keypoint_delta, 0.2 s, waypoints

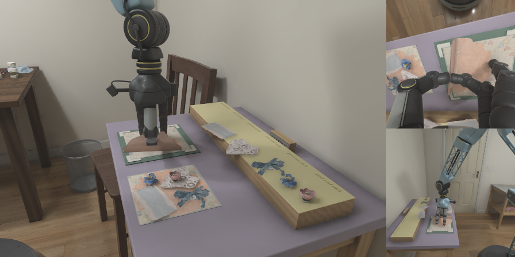R -102 333 643, 0 99 -10, -11 10 99, 0, tips 0 -12 157, 30 94 176, 0 6 157, -30 96 176. Base. Camera 373, 0 42 91, 100 -1 0

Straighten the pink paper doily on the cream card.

R503506473497503530497498530t500511494i500500500m500481488r500500500 B500500500
